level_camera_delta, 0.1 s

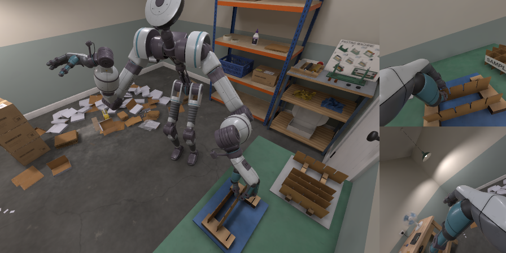R -703 351 853, -65 22 -73, -75 -7 65, 119, tips 21 -14 152, 30 130 154, 6 130 155. L 193 689 333, -11 96 -27, -78 8 61, 0, tips 22 -47 152, 30 -64 154, 6 -66 154. Base. Camera 793, -2 67 74, 100 3 0

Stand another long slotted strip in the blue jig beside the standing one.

R500500500 L499505497t502486495i499510496m500504498 B500500500
